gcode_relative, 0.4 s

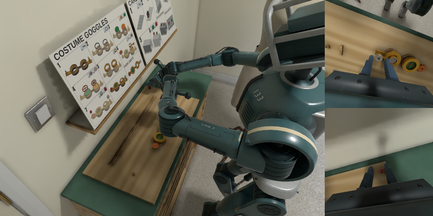R 671 -315 62, 71 -4 -70, -5 -100 0, 31. L 459 -97 86, 0 0 -100, -10 100 0, 31. Base. Camera 196 625 911, 27 -65 -71, -92 -39 0

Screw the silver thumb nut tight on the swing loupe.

T2 G91 G1 X0.1 Y0.1 Z0.5 A0.2 B0.0 C45.1 S31.1
